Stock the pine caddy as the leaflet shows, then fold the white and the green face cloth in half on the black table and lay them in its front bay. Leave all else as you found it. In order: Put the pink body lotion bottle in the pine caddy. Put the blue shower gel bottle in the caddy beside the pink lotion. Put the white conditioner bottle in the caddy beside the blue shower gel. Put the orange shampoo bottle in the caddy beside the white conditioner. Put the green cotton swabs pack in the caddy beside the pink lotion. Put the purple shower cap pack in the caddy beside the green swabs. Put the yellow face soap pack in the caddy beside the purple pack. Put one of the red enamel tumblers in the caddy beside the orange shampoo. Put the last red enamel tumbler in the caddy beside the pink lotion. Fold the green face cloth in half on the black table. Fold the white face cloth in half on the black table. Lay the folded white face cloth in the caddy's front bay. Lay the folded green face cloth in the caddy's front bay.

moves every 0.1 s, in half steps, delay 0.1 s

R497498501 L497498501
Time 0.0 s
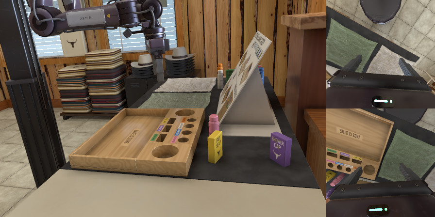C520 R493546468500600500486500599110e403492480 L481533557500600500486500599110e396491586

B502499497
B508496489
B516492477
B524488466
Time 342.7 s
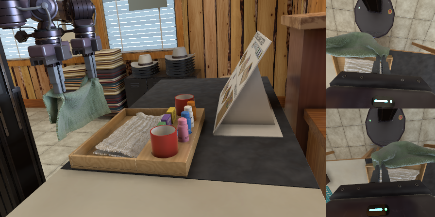C520 R426541420500600500524500597006e345480382 L437541464500600500524500597005e380479534

R489530496 L491530494
R494530498 L493530497
R498530499 L498530499
R503528499 L503528499
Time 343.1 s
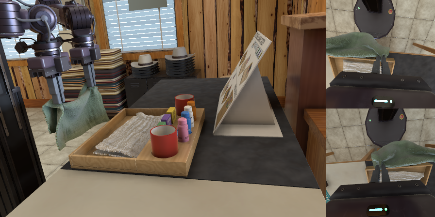C520 R424549420499600500525500597006e345480380 L436549463500600500525500597005e384479535

R508526497 L508526497
R517522496 L517522496
R524516494 L524516494
R529512492 L529512492
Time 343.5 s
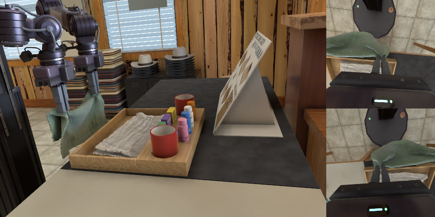C520 R428554418500600500525500597006e348482381 L439554462500600500525500597005e386481532

R531510493 L531510493
R531508493 L532508491
R532508491 L531508493
R529508492 L531508493
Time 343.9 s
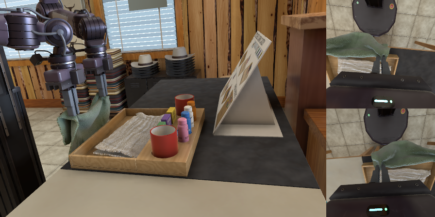C520 R435556417499600500525500597006e352484384 L446556460500600500525500597005e387483527

R531508493 L529508492
R531508493 L531510493
R531510493 L531510493
R529512492 L529510492
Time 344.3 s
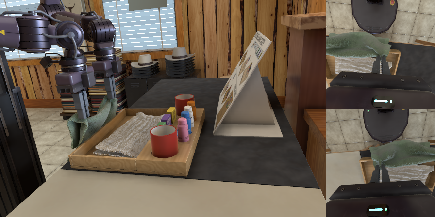C520 R443559415499600500525500597006e359486388 L454559458500600500525500597005e392486521

R529510492 L529512492
R529510492 L529512492
R529512492 L529512492
R529514492 L529512492
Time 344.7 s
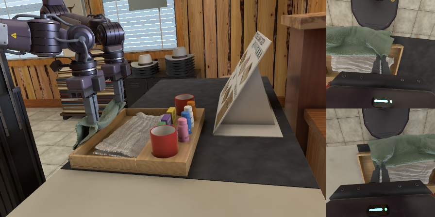C520 R449561413499600500525500597006e363487389 L460561457500600500525500597005e395487517

R528514494 L529512492
R524510494 L522512494
R515508495 L516508498
L507502498
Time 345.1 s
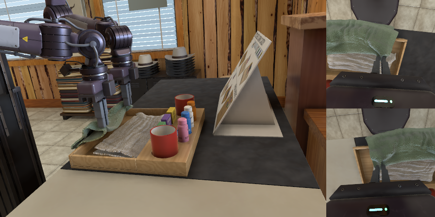C520 R455564412499600500525500597006e370489391 L466564455500600500525500597005e400489513

R500500500
hold
hold
L499500502
